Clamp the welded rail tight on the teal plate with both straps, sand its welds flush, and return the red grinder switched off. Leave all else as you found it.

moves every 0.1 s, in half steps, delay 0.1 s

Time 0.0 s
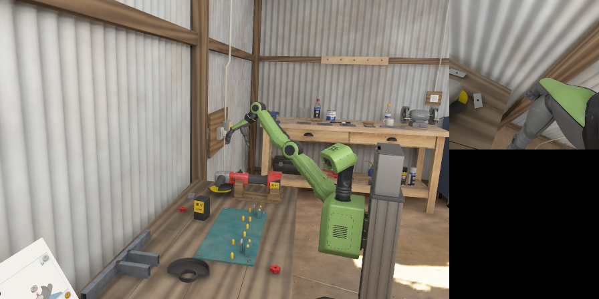C512 R524591729500600500407500538096t515488623i521606624m504606625r487607622e592590692

hold
R500498500
R500494500e500494500
R500486500e500486500
R500478500e500478500
R500472500e500472500
R500466500e500468500
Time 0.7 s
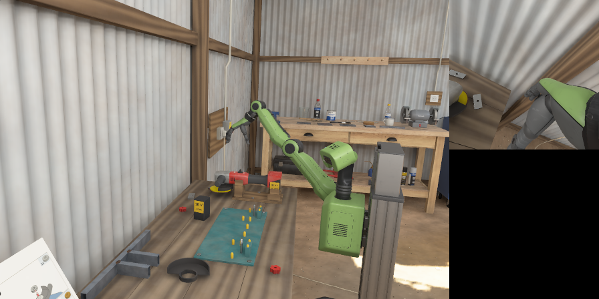C512 R524588729500600500407500538096t515488623i521606624m504606625r487607622e592588692

R500460500e500462500
R498456500e500456500
R498450500e502452499
R500444500e505450497
R500444500e504450499
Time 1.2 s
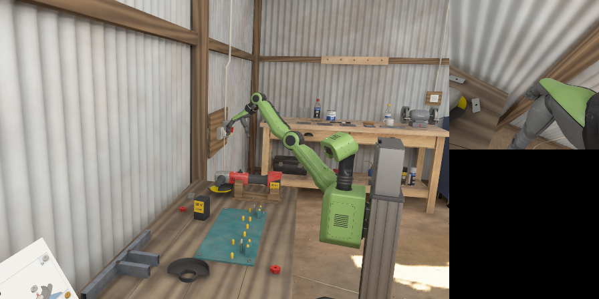C512 R524577729500600500407500538096t515488623i521606624m504606625r487607622e592577692

R498448501e502452499
R498452501e500454500
R498454501e500456500
R498452501e500454500
R498452501e500454500
